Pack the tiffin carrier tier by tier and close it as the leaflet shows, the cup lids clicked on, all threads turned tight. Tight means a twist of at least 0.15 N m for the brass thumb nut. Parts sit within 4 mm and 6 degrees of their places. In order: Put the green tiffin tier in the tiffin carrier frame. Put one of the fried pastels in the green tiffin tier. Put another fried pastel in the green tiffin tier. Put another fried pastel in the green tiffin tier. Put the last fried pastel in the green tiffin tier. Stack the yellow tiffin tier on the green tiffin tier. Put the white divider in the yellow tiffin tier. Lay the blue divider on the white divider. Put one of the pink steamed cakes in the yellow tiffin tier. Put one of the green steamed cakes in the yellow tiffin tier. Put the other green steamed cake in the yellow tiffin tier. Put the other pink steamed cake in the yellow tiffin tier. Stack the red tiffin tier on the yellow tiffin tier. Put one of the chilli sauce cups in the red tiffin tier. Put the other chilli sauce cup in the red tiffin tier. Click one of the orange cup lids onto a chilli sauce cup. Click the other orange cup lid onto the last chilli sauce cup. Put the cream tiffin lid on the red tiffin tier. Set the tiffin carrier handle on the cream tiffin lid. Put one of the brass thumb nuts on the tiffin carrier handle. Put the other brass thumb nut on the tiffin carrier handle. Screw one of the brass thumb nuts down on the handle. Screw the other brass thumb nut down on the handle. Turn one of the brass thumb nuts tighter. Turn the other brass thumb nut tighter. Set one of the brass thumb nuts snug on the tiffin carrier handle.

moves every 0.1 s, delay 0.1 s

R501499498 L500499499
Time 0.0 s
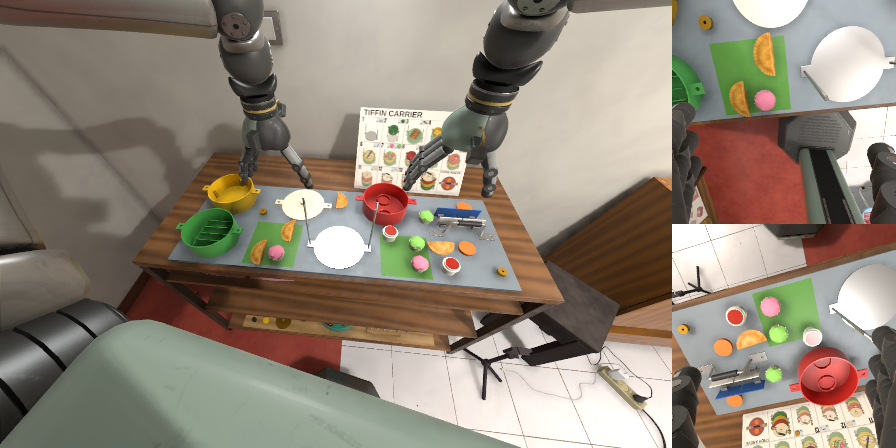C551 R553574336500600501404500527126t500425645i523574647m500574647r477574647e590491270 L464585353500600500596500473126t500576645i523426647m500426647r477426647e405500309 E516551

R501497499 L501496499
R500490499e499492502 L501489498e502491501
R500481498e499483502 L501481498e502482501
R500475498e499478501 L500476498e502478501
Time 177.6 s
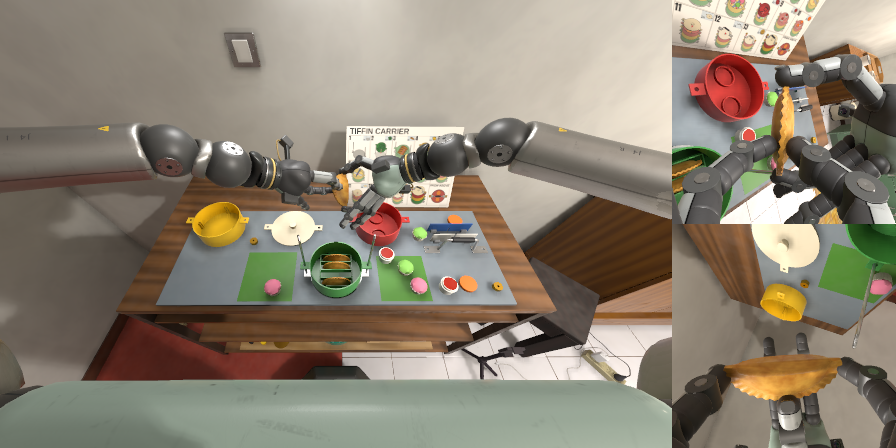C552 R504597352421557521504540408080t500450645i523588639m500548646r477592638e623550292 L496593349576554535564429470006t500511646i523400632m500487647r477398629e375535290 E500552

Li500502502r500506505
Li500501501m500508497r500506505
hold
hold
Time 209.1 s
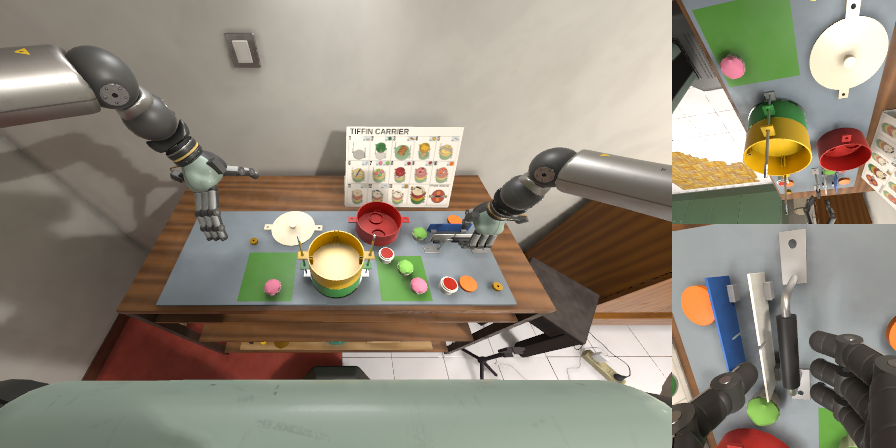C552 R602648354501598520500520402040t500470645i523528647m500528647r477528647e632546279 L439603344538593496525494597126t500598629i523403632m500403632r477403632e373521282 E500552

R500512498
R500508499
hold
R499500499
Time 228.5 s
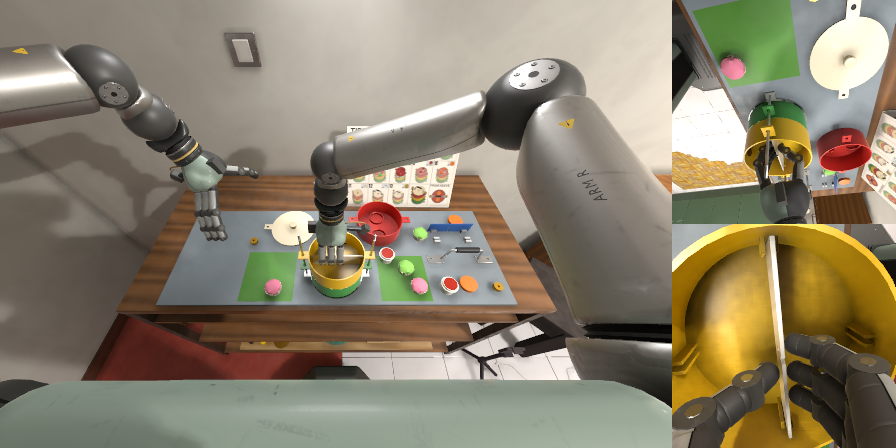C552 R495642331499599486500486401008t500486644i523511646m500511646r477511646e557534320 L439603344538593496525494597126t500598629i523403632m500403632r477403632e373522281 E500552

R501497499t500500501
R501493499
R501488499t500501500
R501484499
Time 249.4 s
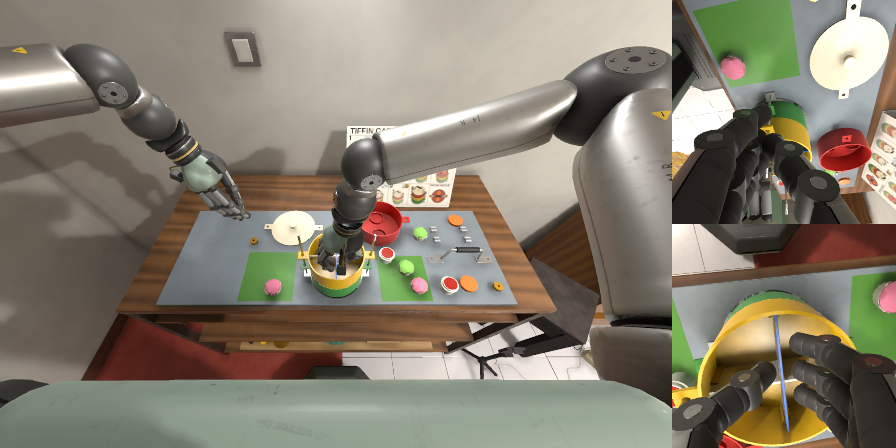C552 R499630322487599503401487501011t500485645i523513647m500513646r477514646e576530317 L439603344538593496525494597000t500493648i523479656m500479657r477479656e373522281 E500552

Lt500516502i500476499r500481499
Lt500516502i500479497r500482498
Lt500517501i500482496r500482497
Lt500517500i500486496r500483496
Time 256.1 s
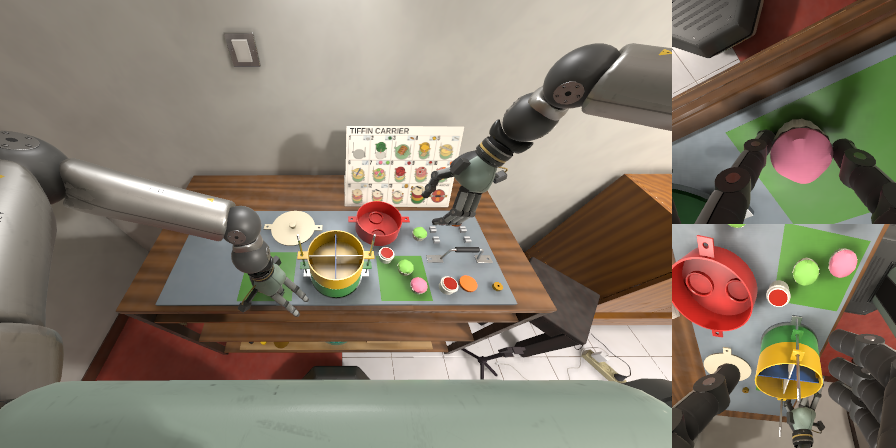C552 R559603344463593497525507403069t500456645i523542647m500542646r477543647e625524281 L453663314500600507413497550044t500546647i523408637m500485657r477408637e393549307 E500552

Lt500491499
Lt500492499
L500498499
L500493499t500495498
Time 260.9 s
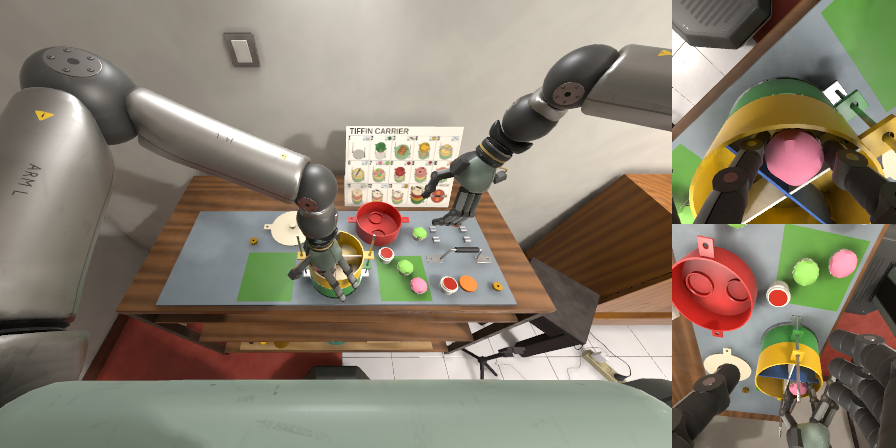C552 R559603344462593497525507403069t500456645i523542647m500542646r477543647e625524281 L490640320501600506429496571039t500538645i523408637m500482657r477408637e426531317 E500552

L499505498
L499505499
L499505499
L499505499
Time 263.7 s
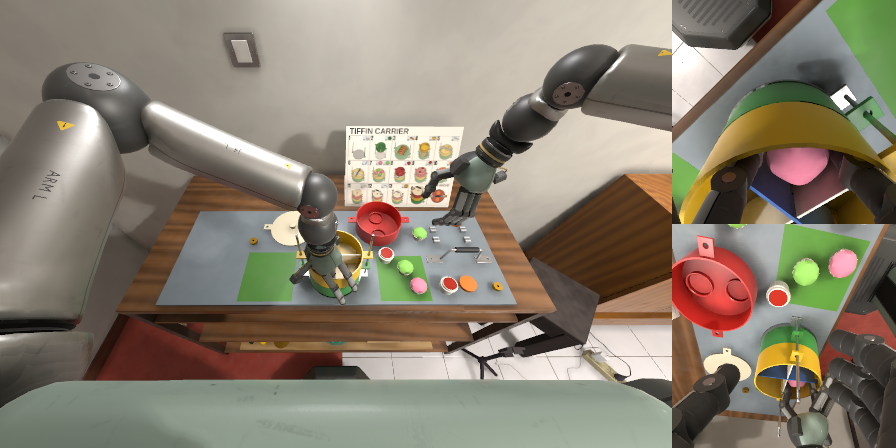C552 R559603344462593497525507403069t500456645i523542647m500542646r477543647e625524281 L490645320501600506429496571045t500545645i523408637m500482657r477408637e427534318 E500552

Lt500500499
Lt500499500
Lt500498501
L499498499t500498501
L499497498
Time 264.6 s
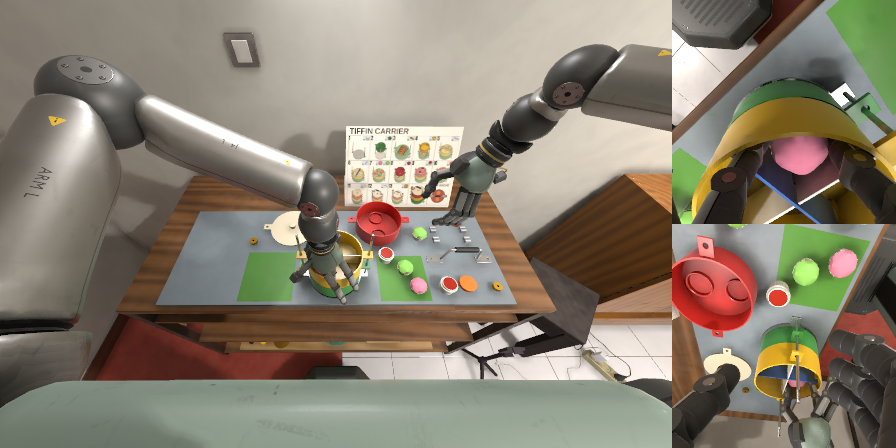C552 R559603344462593497525507403069t500456645i523542647m500542646r477543647e625524281 L491642319501600506429496571045t500545645i523408637m500482657r477408637e427533318 E500552

L499480499
L499474500
L498473500
L498473500
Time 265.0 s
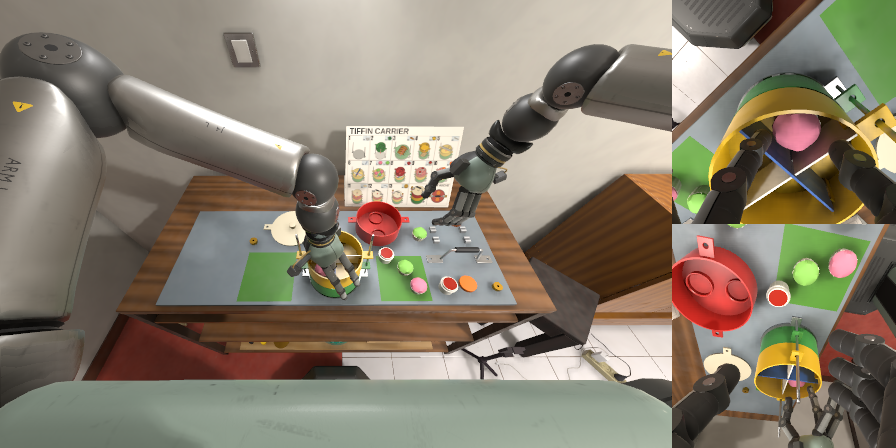C552 R559603344462593497525507403069t500456645i523542647m500542646r477543647e625524281 L491633319501600506429496571045t500544645i523408637m500482657r477408637e425528316 E500552

L498481500
hold
hold
hold
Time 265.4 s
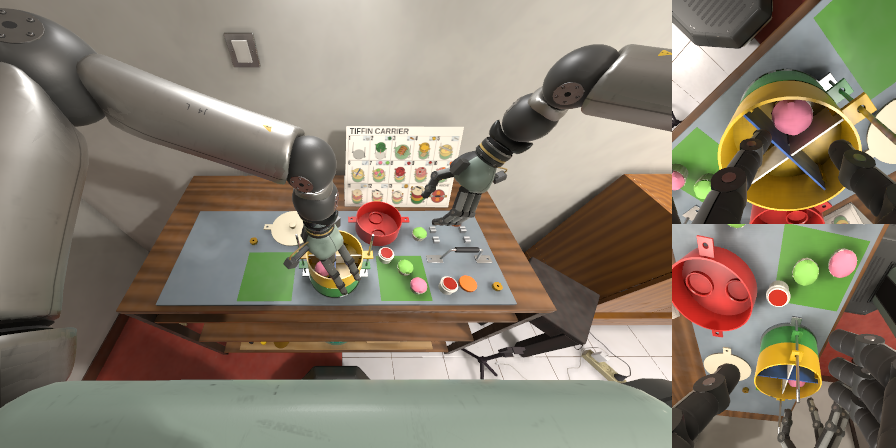C552 R559603344462593497525507403069t500456645i523542647m500542646r477543647e625524282 L490626319501600506429496571045t500544645i523408637m500482657r477408637e423523314 E500552

hold
Rt500506502i500498502m500498502r500498502
Rt500525505i500492505m500492505r500492505
Rt500548502i500480508m500480508r500480508
Rt500566491i500473507m500473507r500472507
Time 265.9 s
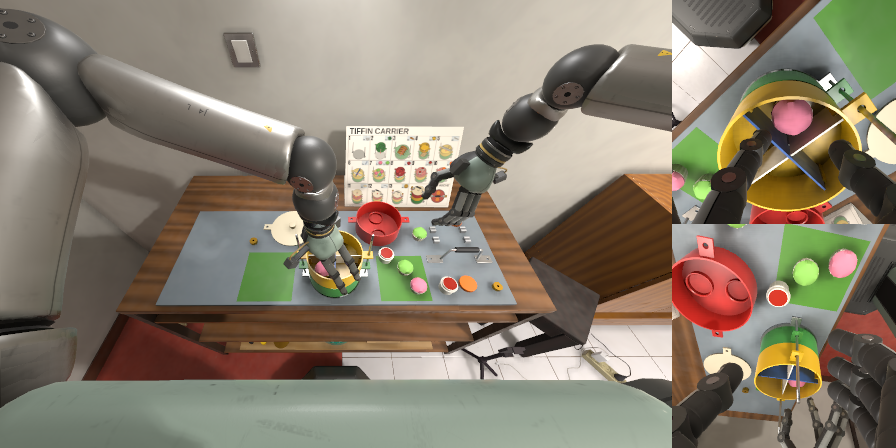C552 R559603344463593497525507403062t500462647i523541649m500541648r477541649e625524282 L490627319501600506429496571045t500544645i523408637m500482657r477408637e423523314 E500552

Rt500565480i500473504m500473504r500473504
hold
Ri500489499r500488499
Rt500519487m500482498r500495499
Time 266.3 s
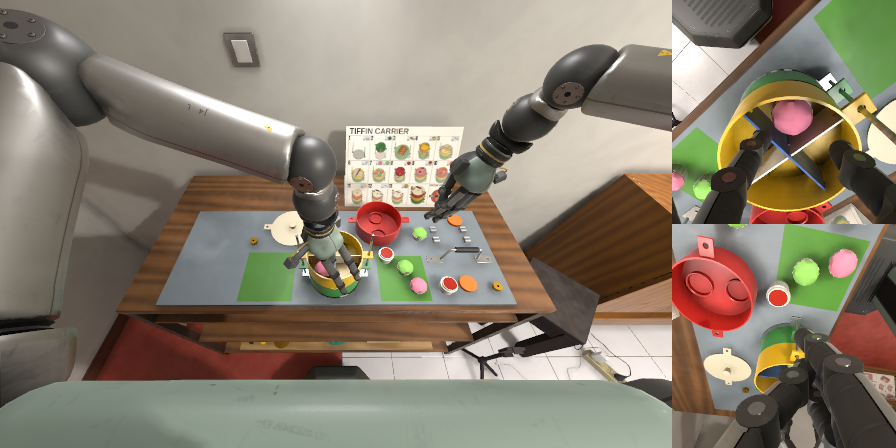C552 R559603344462593497525507403000t500518644i523515656m500528657r477514656e625524281 L490627319501600506429496571045t500544645i523408637m500482657r477408637e423523314 E500552

Rt500511493i500504500r500503500
Rt500490503i500510500r500510500
Rt500490503
Rt500489503i500515501r500516501
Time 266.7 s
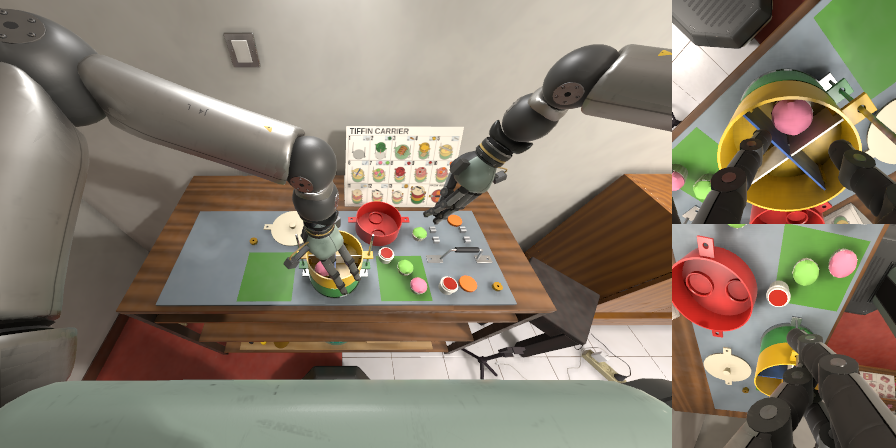C552 R559603344462593497525507403000t500517645i523513656m500528658r477513655e625524281 L490627319501600506429496571045t500544645i523408637m500482657r477408637e423523314 E500552

Rt500486503i500524501r500524501
Rt500485503i500524501r500524501
Rt500484503i500523499r500523499
Rt500483502i500519497r500520497
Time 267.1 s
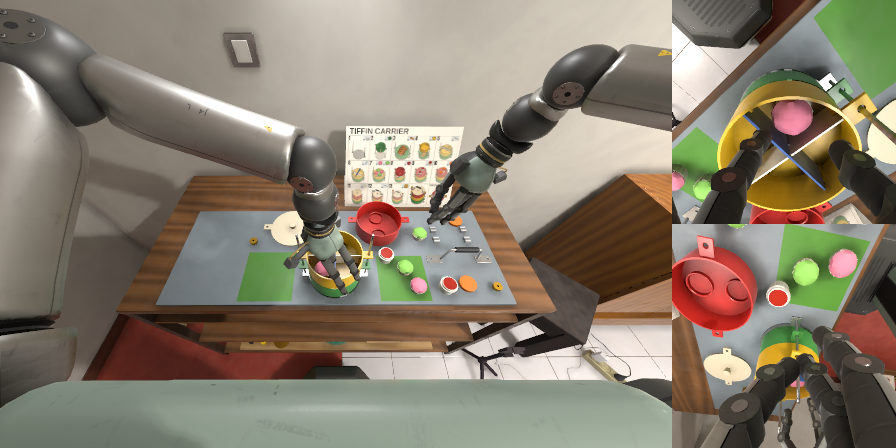C552 R559603344462593497525507403000t500502649i523536657m500515656r477536657e625524281 L490627319501600506429496571045t500544645i523408637m500482657r477408637e423523314 E500552

Rt500483501i500516497r500517497
Rt500483501i500517496r500517496
Rt500484499i500518495r500517495
Rt500482498i500515495r500514495
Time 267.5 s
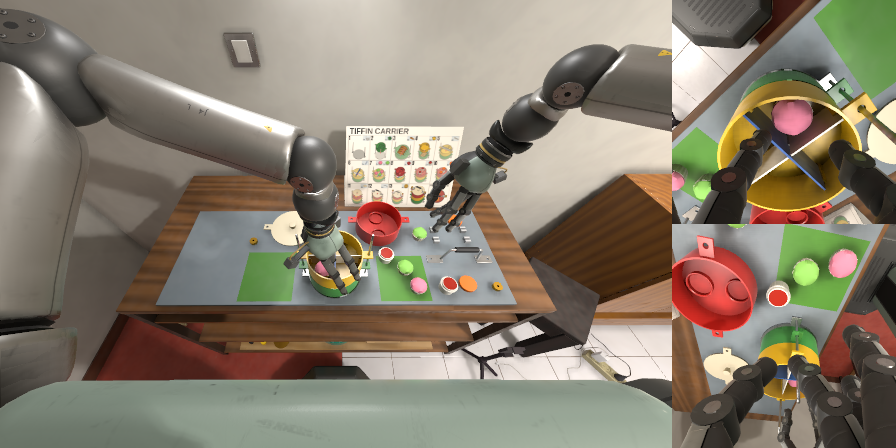C552 R559603344462593497525507403011t500483652i523557654m500511656r477558654e625524281 L490627319501600506429496571045t500544645i523408637m500482657r477408637e423523314 E500552

Rt500480497i500513494r500513494
Rt500477497i500512494r500513494
R500503500500501499500t500475496i500513493r500514493 L499495499
R502509502500502498500t500477495i500516491r500516491 L499489499
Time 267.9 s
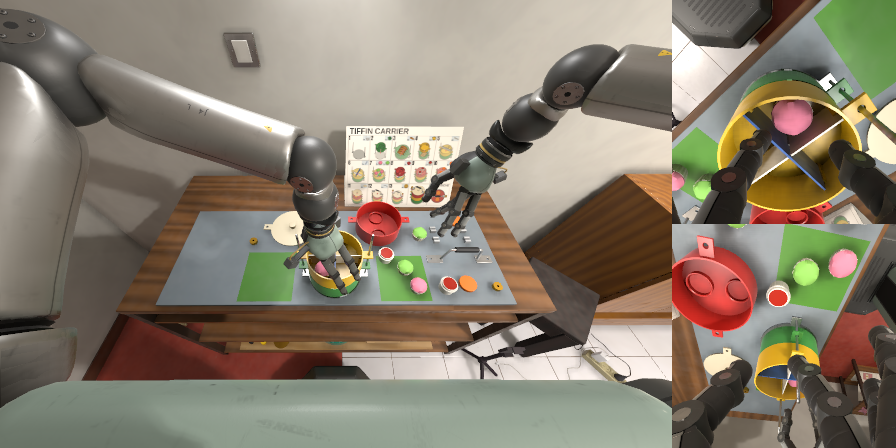C552 R559603344462593497525507403031t500462650i523574648m500511656r477574648e625524281 L490627319501600506429496571045t500544645i523408637m500482657r477408637e423523314 E500552

R505520507500503496500i500515491r500514491 L499480499e498486494
R509531512500505493500 L499472499e496482492
R512542515500507491500t500496499 L497462500500501500500e491478489
R515550519500508490500e487520525 L494454501500503499500e486475485
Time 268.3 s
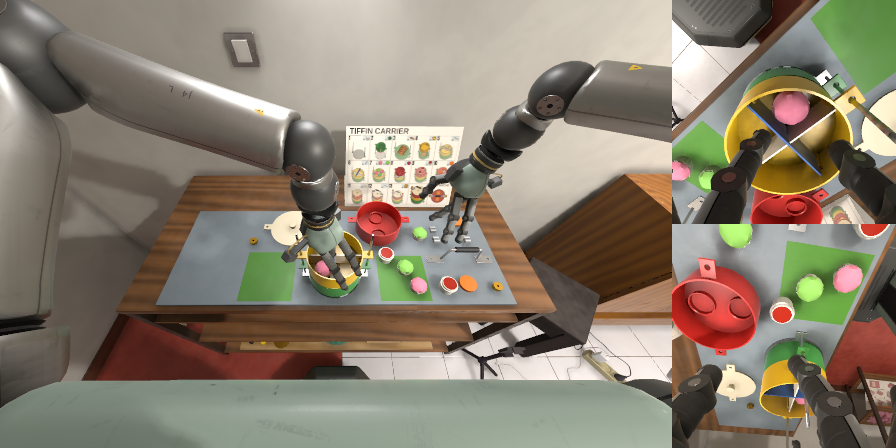C552 R562612347468595498520505402053t500441645i523591638m500511656r477591638e623526285 L490619320501600506429496571045t500544645i523408637m500482657r477408637e422517312 E500552

R516553520501508489500e485525526 L481463507499512497500e469483482
R516553519501509489500 L465478515498523494500e449497480
R514550518501509489500 L453490520498530492500e440508477
R512543516502507490500e484526520 L448497522499533491500e443513476
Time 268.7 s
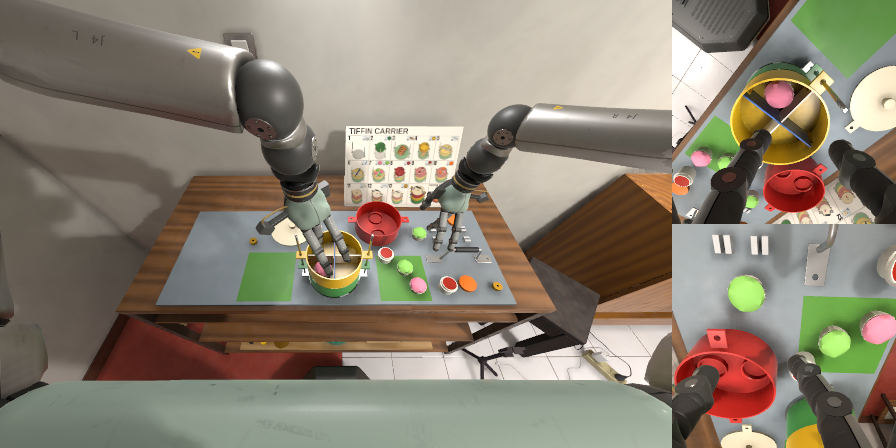C552 R569635356483599501509503400054t500439645i523592637m500511656r477593637e616535296 L482604323507600504443500582045t500544645i523408637m500482657r477408637e407511304 E500552

R509531511502505493500e490524513 L449500522501533491500
R507520506501504496500 L452499521502533491500
R504509503501502498500 L453500520503533491500
L453500521504533490500
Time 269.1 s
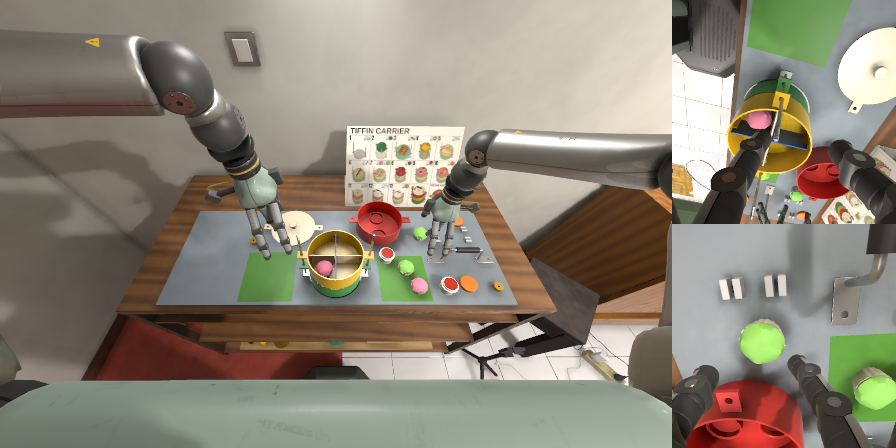C552 R575649362494600503501503400054t500439645i523593637m500511656r477593637e612543301 L462603332522598498489505599045t500544645i523408637m500482657r477408637e386516292 E500552

L457500519504529490500e483507487
L462500516504525491500e491503492
L473500512504518494500e496501496
L484500507503511496500
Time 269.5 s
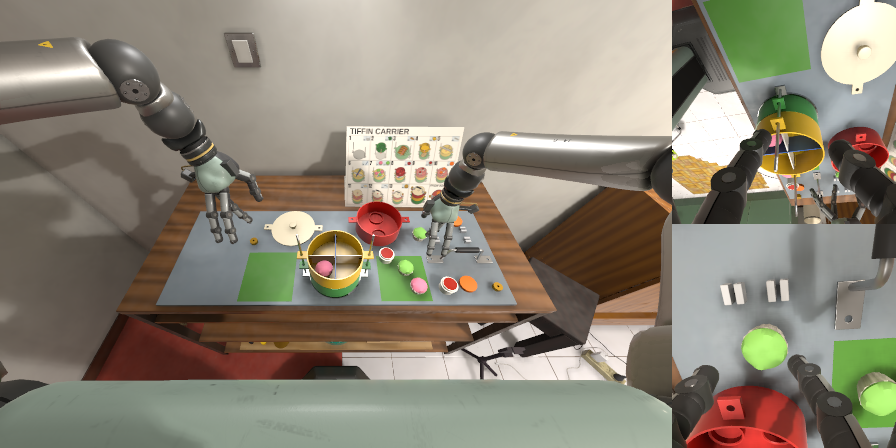C552 R575650362495600504500504400054t500439645i523593637m500511656r477593637e612544302 L443603341534594491532497595045t500544645i523408637m500482657r477408637e377520285 E500552

L493499503502506498500
hold
L500499499
hold
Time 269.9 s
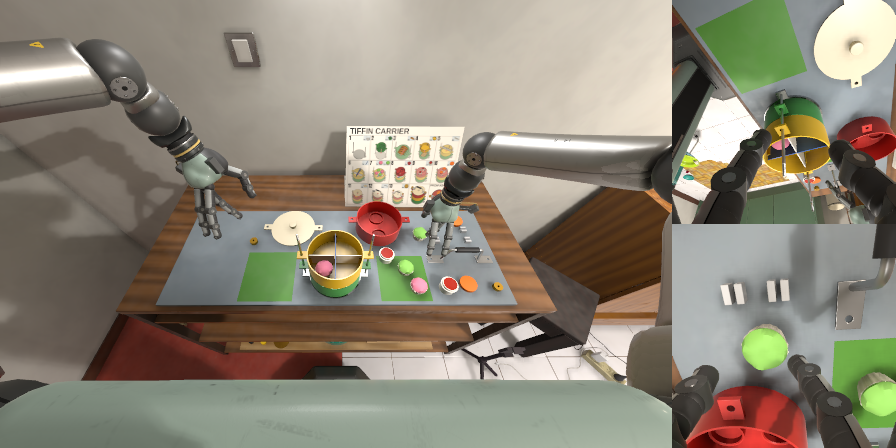C552 R575650362495600504500504400054t500439645i523593637m500511656r477593637e612543302 L439603343537593490542493590045t500544645i523408637m500482657r477408637e376521284 E500552

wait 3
L501499498
hold
L501499498
hold
hold
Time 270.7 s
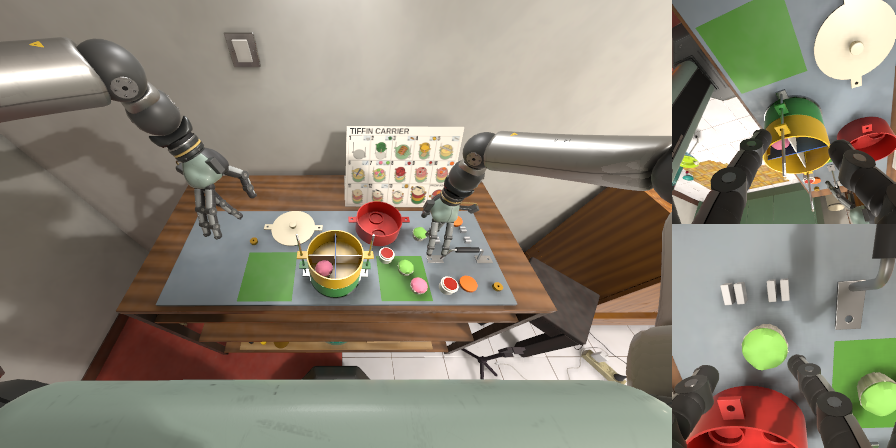C552 R575650362494600504500504400054t500439645i523593637m500511656r477593637e612543302 L439603343536593490542493590045t500544645i523408637m500482657r477408637e376521284 E500552

R499506500t500497500
R498513501
R499521501500500499500t500497500
R499526500
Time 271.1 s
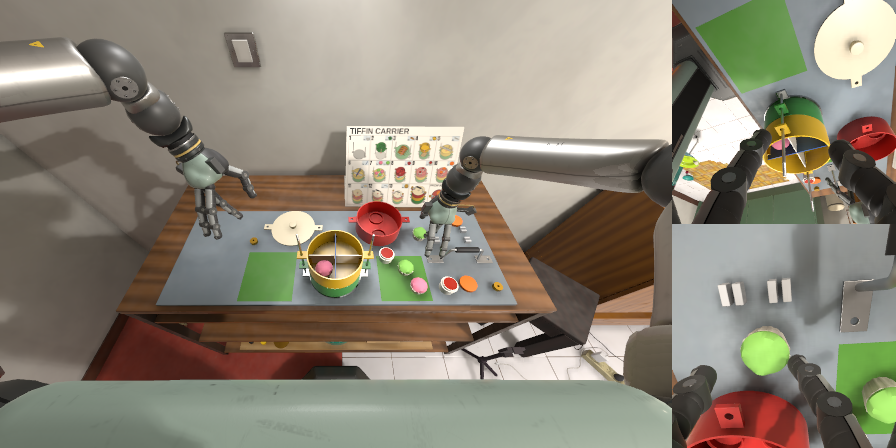C552 R574654363495600504500504400056t500437645i523593637m500511656r477593637e611545303 L439603343536593490542493591045t500544645i523408637m500482657r477408637e376521284 E500552

R500522499
R500514498
R500506498
hold
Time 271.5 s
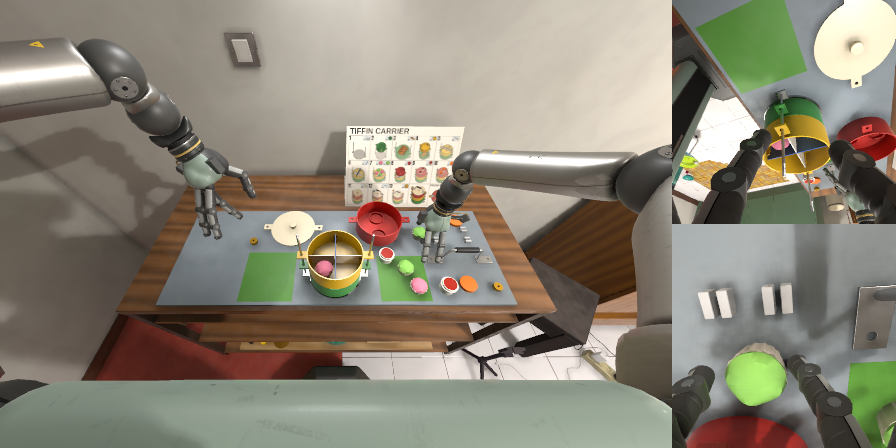C552 R574663363495600504500504400058t500436645i523593637m500511656r477593637e609550305 L439603343536593490542493591045t500544645i523408637m500482657r477408637e376521284 E500552

hold
hold
Rt500510502
hold
Rt500510502
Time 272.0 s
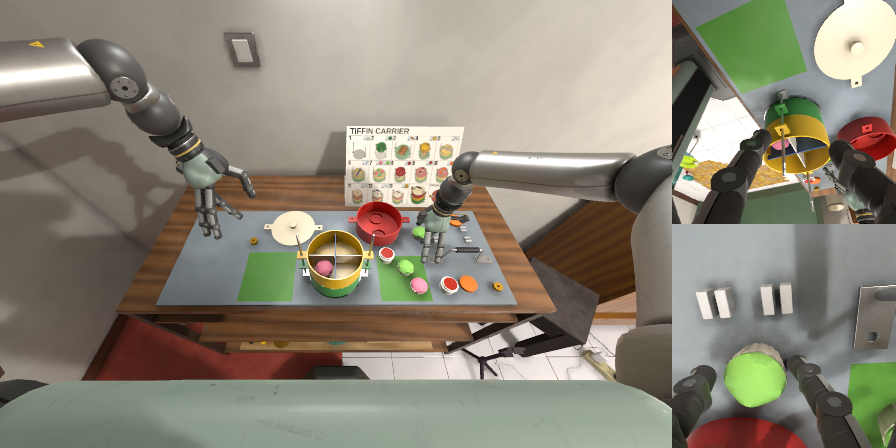C552 R574663363495600504500504400054t500439646i523593637m500511656r477593637e609551305 L439603343536593490542493591045t500544645i523408637m500482657r477408637e376521284 E500552

Rt500510501
hold
Rt500506500
Rt500506500
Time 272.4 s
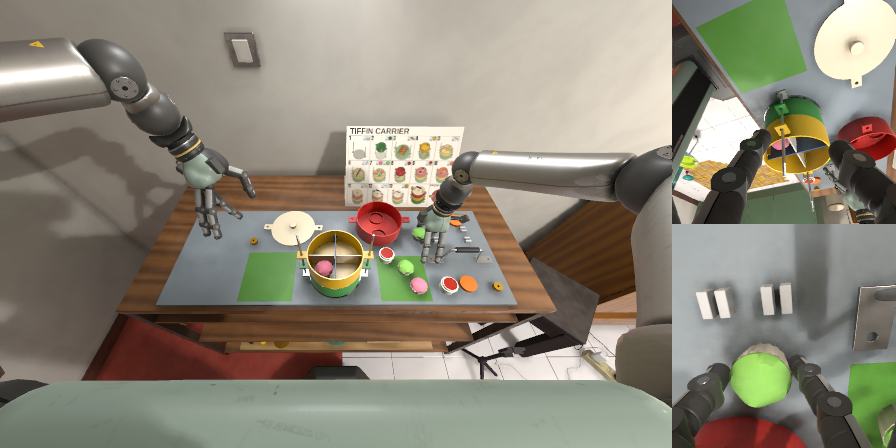C552 R574663363495600504500504400045t500449647i523593637m500511656r477593637e609551305 L439603343536593490542493591045t500544645i523408637m500482657r477408637e376521284 E500552

Rt500508500
Rt500509500
Rt500509500
Rt500509499
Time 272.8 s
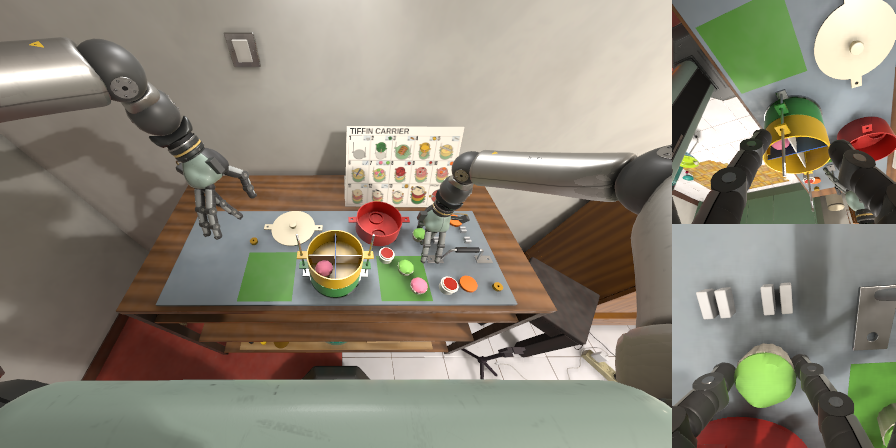C552 R574663363495600504500504400042t500454647i523593637m500514656r477593637e609551305 L439603343536593490542493591045t500544645i523408637m500482657r477408637e376521284 E500552

hold
R500499499
R500494499
R500486499
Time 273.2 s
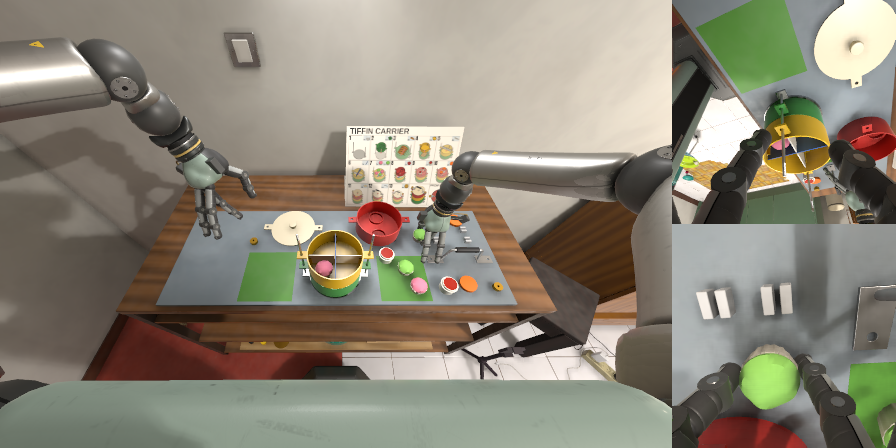C552 R574663363495600504500504400040t500458646i523593637m500516657r477593637e609550305 L439603343536593490542493591045t500544645i523408637m500482657r477408637e376521284 E500552

R496475497500501500500
R492465494500503500500
R486455491500505500500
R482449488500506500500
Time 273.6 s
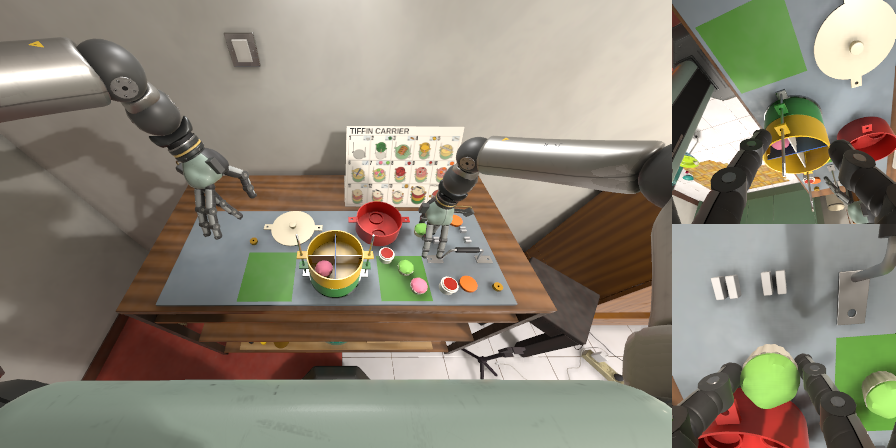C552 R572651361495600504497504400040t500459646i523593637m500516657r477593637e611546303 L439603343536593490542493590045t500544645i523408637m500482657r477408637e376521284 E500552

R479445486500507500500e499473496
R478444486499507500500e496471497
R478444486499507500500e495472497
R477446487499507500500e491467497
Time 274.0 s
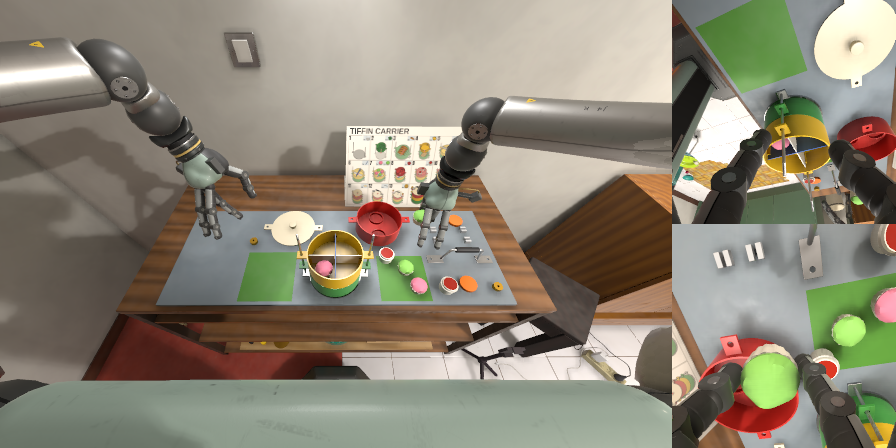C552 R563627356496600505487504401039t500459646i523593637m500516657r477593637e612534300 L439603343536593490542493590045t500544645i523408637m500482657r477408637e376521284 E500552

R472449489499509500500e482462500
R465455494499511500500e474464504
R455469502499515500500e464475514
R447484507500517500500e455483521
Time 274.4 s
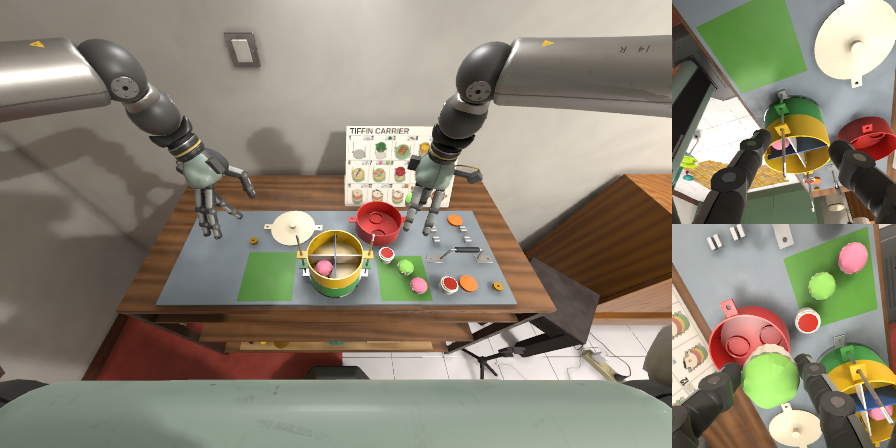C552 R549606353496600505472504404039t500459646i523593637m500516657r477593637e606519299 L439603343536593490542493591045t500544645i523408637m500482657r477408637e376521285 E500552

R444494500500518500500e455488520
R445498487500518500500e461493516
R453499468500516501500e474498510
R463499455500513501500e485499505
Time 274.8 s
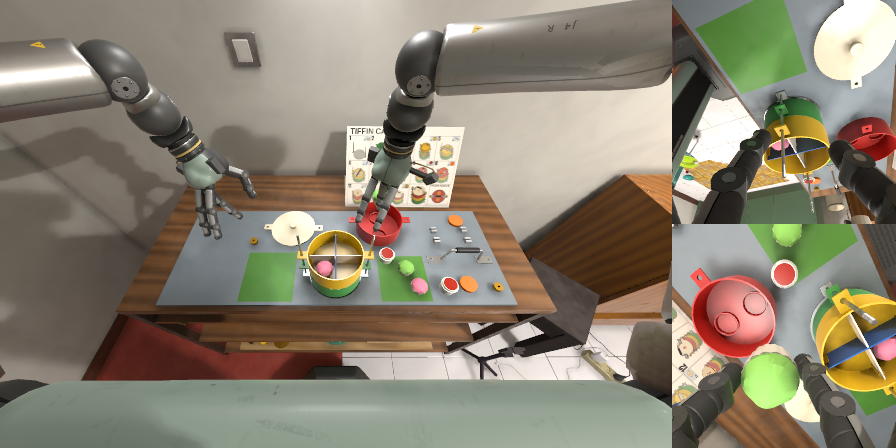C552 R525604350498600506448504415039t500459646i523593637m500515656r477593637e589513306 L439603343536593490542493591045t500544645i523408637m500482657r477408637e376521284 E500552

R468499449500511501500e484490501
R469501448500511501500e480488501
R471513453500510500500e478499507
R476527461499508500500e477512513
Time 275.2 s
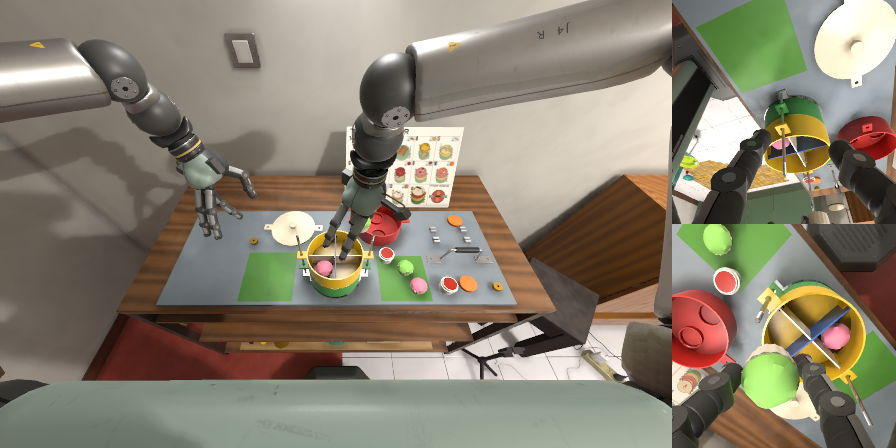C552 R510605329499600507434504425039t500459646i523593637m500515656r477593637e581509307 L439603343536593490542493590045t500544645i523408637m500482657r477408637e376521285 E500552

R486539477499505501500e482522515
R496545492
R501541497
R502531499e497526511
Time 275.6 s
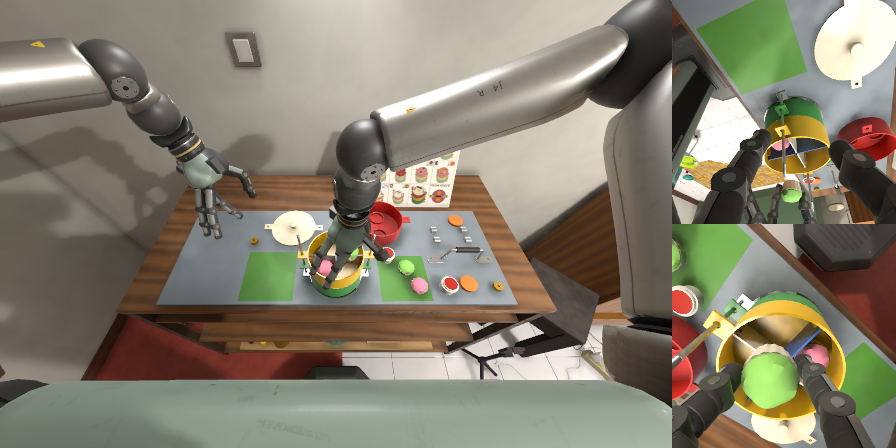C552 R505623321499600506430504429039t500459646i523593637m500515656r477593637e573517313 L439603343537593490542493591045t500544645i523408637m500482657r477408637e377521285 E500552

R501522498e498522508
R501515498
R501507499
hold
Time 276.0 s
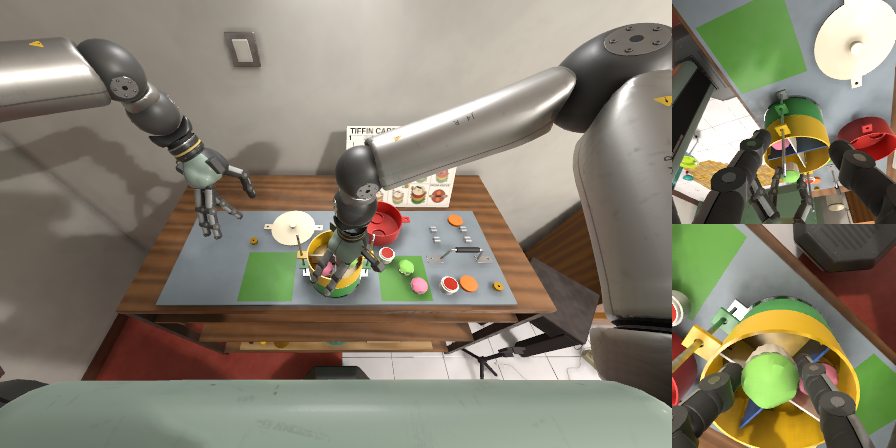C552 R505632321499600506430504429039t500459646i523593637m500515656r477593637e572526316 L439603343536593490542493590045t500544645i523408637m500482657r477408637e376521284 E500552

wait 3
L501499499
R502499499
hold
hold
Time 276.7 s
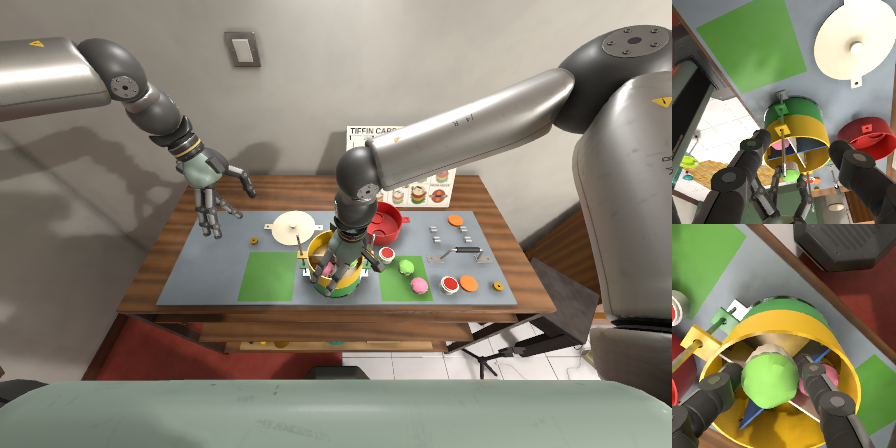C552 R506632321499600506430504429039t500459646i523593637m500515656r477593637e572526317 L439603343537593490542493591045t500544645i523408637m500482657r477408637e376521285 E500552

hold
R501500499
R499501498500501500500
R499503498
R500504498
